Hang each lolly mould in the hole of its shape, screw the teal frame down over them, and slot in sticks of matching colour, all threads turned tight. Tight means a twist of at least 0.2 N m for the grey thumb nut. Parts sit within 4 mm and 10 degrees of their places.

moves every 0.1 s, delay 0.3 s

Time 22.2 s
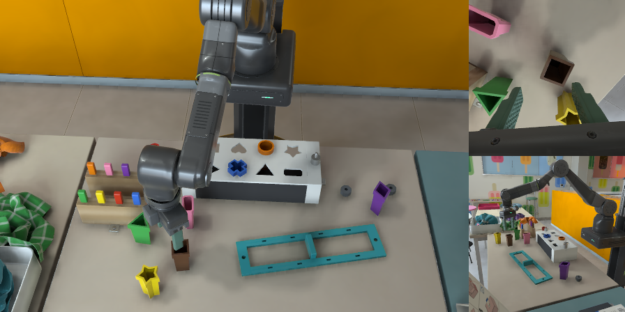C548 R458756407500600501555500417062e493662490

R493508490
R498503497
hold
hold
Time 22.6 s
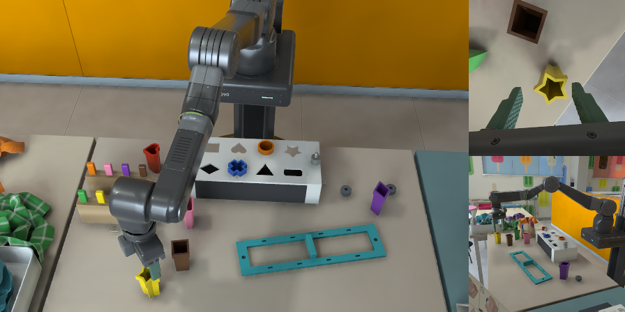C548 R452760398500600500553500415062e488681482

hold
hold
R501498500
hold
hold
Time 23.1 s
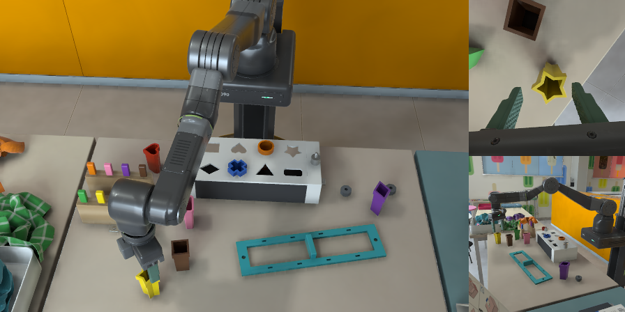C548 R453760398500600500553500415062e488681482

hold
R499508500500502500500
R498516499500504500500
R498519499
R499515500
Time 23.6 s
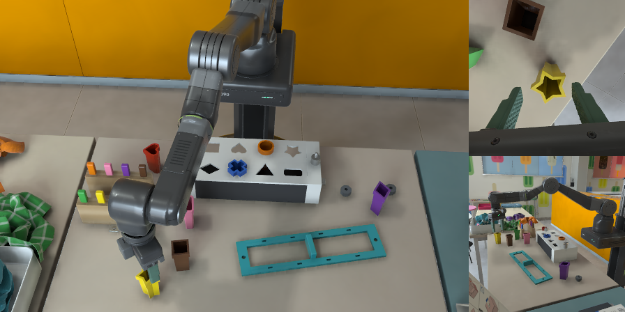C548 R453760398500600500553500415062e488682481

R500508501
hold
hold
R501499501500500500484
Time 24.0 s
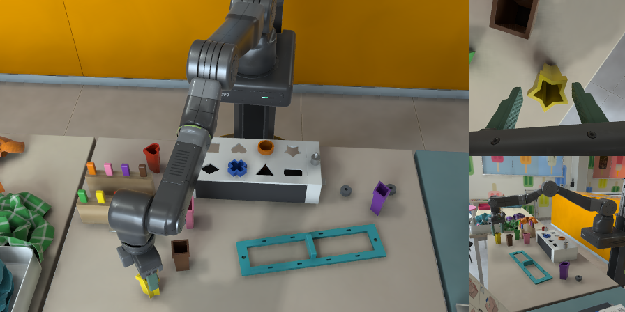C548 R452768397500600500550500414062e488686480

hold
hold
hold
hold
hold
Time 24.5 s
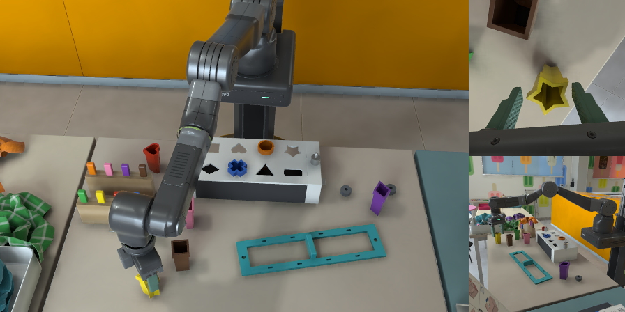C548 R452768397500600500550500414051e488687480

hold
R501499501500500500497
R501499501500500500497
R501499501500500500497
hold
R500498502
R500490502
R501480502
R505464505
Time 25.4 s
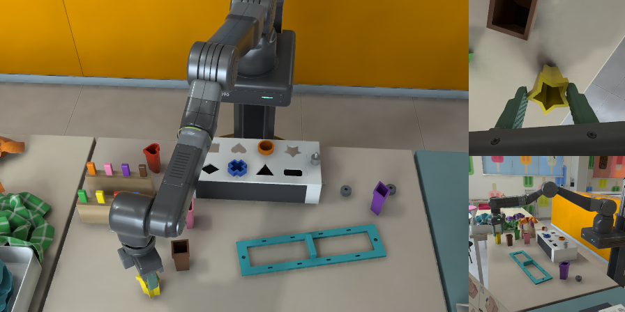C548 R452768397500600500550500414048e488687480

R510452511
R520451522
R530460532
R538474540500499500500
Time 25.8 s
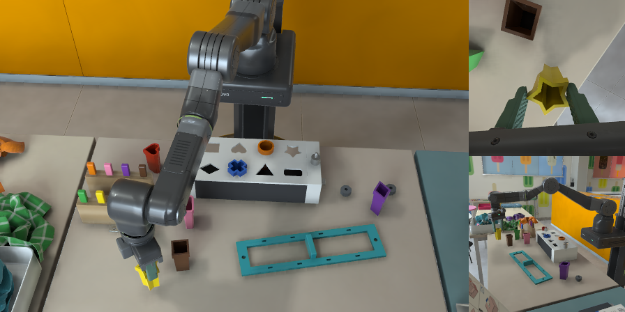C548 R455751401500600500550500414048e489676483

R542488544
R544496546
R544499547501499500500
R544499547
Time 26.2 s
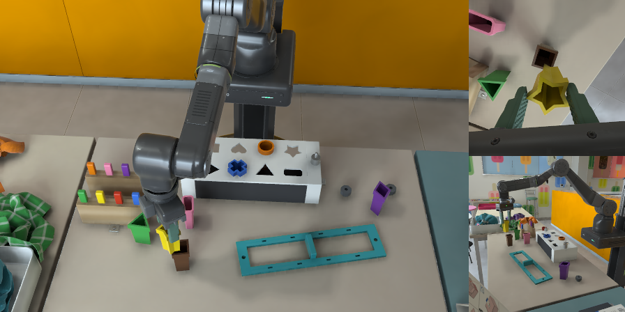C548 R471742418500600499551499414048e498649498

R543499547
R543500547
R543500546500499500500
R543499546
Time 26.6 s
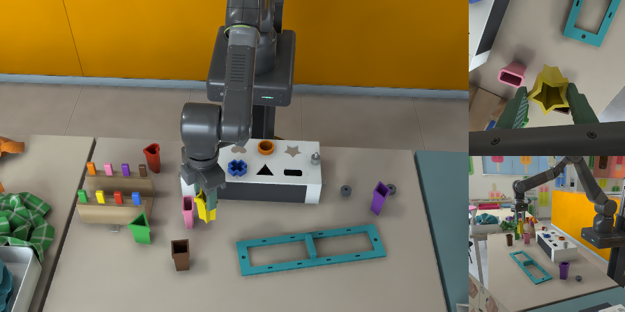C548 R490742439500600500552500415048e508633512

R543499547
R543499547501499499500
R543499546
R543499546500499500500
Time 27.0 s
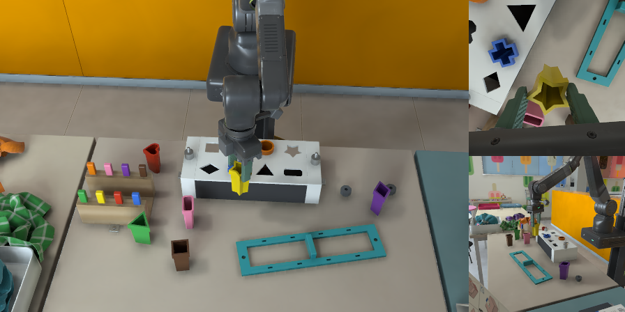C548 R509742459500600500553500415048e516623527

R543500546
R541501544
R536503539
R525506527501499499500
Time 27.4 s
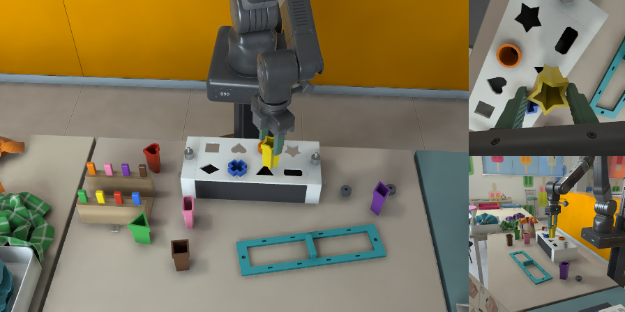C548 R527742480499600499554500416048e523617542

R513508514
R505506505
hold
hold
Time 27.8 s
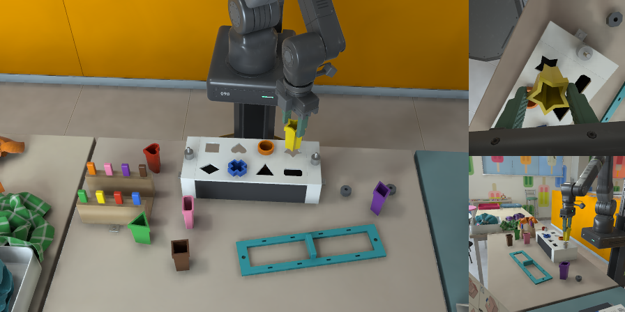C548 R537744490500600500555500416048e527615548

hold
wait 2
R498500500
hold
hold
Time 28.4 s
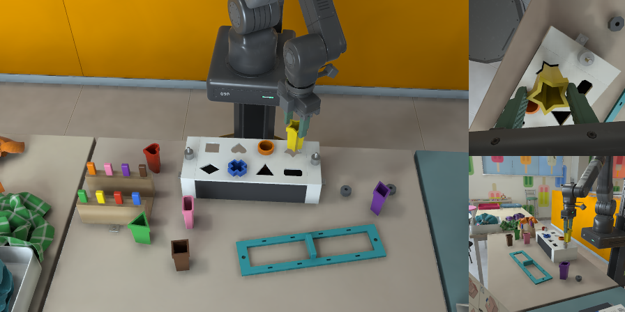C548 R537745490500600500555500416048e527615548

hold
R499505501499500500500
R499511500
R499515500499500501500
R499518500
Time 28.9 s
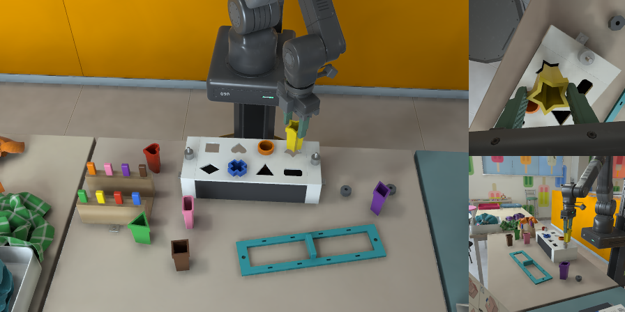C548 R537745490500600500555500416048e527615547

R500523501
R500526501
R499524500
R499519500
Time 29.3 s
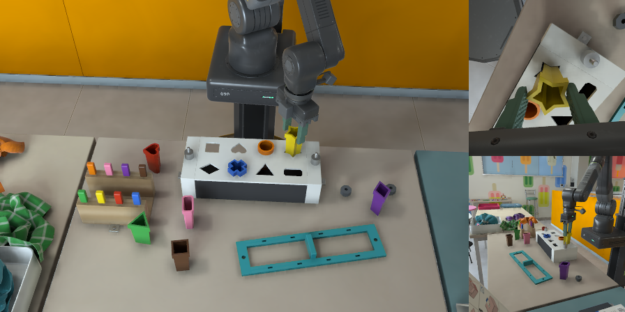C548 R536753489499600499555500416048e531618541

R499513501
R500509501
R500504501
hold
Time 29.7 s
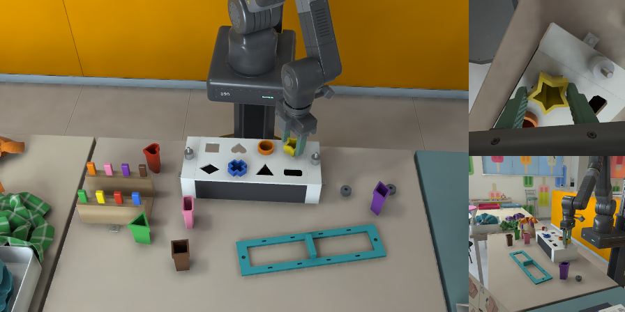C548 R536763489499600499555500416048e534623533

hold
R499501501500500499505
hold
hold
hold
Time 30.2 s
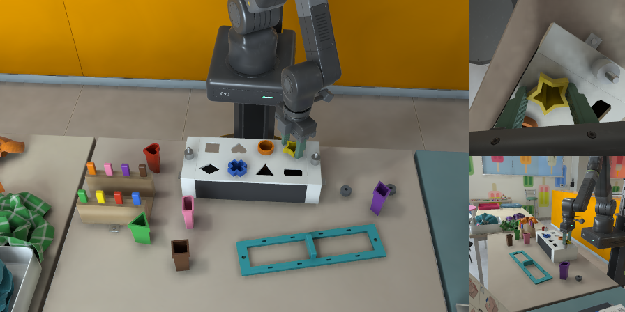C548 R536764489499600499555500416048e534623532

hold
hold
R499497501
R499490501
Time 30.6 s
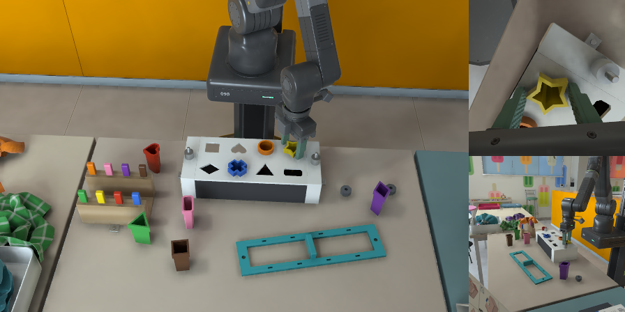C548 R536764489500600500555500416053e534623532

R502479499
R507468496499499500500
R518470490500496500495
R531483481500492500500
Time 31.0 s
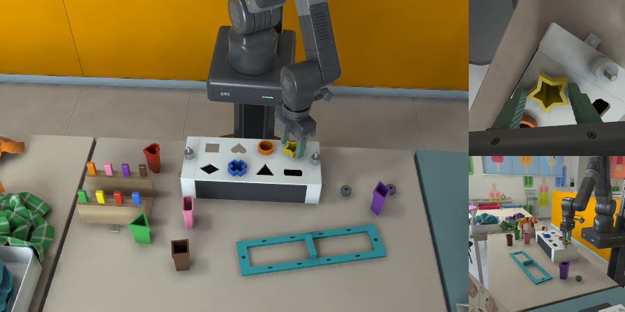C548 R537760489500600499555499416053e533621536

R541495473500490500500
R547499470501490500500
R549500469501489500500
R549500469500488500500
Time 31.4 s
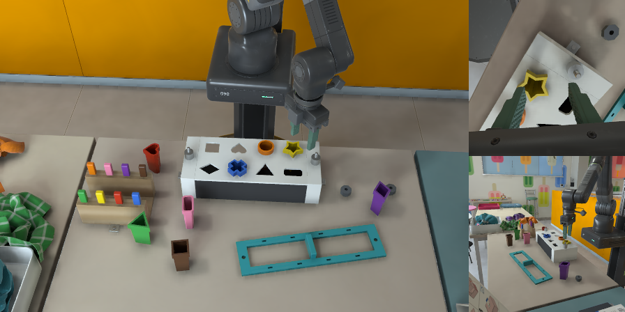C548 R547751483500600499561499421053e536621538

R549500469500488499500
R549499469500489499500
R545504471500490499500
R538513476499491499500
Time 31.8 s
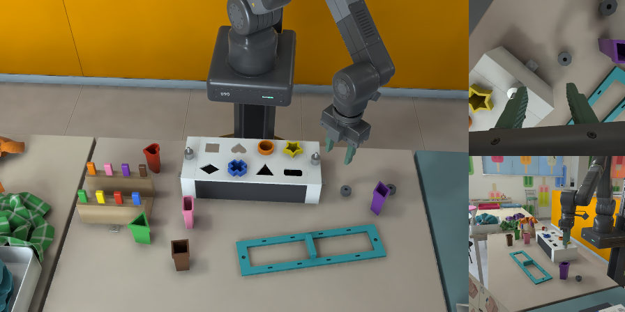C548 R571751468499600500576501434048e547629530

R527518484499494499500
R513517492500497499500
R503512498
hold
